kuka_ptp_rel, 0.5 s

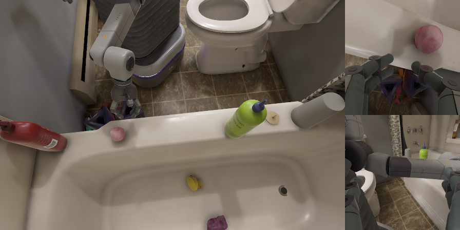R joints 14 23 -39 121 94 -68 22, 318 102 345, -35 93 -13, 94 35 -2, 126, tips 0 -75 146, 12 74 147, -12 74 147. L joints 10 -10 18 88 -13 -58 135, 518 426 58, 38 19 -90, 83 -50 24, 28, tips 0 23 146, 12 -22 147, -12 -22 147. Torso joints 169. Camera 612 735 744, -28 -22 -93, -62 78 0

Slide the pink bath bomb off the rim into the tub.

R: PTP_REL {A1 -0.04, A2 0.04, A3 0.01, A4 0.08, A5 -0.01, A6 0.02, A7 0.00}
L: PTP_REL {A1 0.44, A2 -0.06, A3 -4.56, A4 -2.69, A5 -2.23, A6 1.28, A7 6.03}
L: GRIP(28.5)
